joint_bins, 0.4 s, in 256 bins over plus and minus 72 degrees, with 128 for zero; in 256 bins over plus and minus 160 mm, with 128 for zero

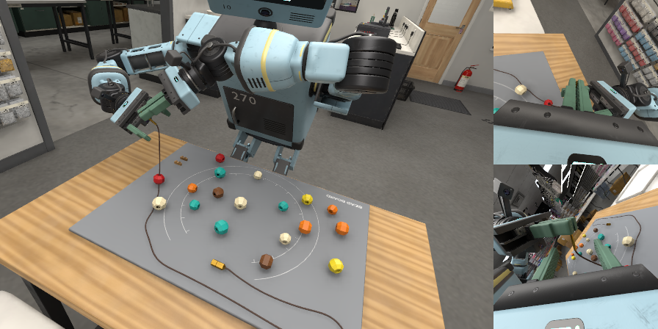R joints 86 65 -64 119 -17 22 -49, 493 -119 160, 28 96 1, 74 -21 -64, 67. L joints 144 14 -99 109 58 -49 88, 519 -123 196, 56 -57 -60, -55 -80 25, 4. Torso joints 326. Base. Camera 961 307 475, -78 -29 -56, -42 90 11

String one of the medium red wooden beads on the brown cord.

127 128 129 128 129 128 127 15 128 128 128 128 128 128 128 1 128 128 128 128
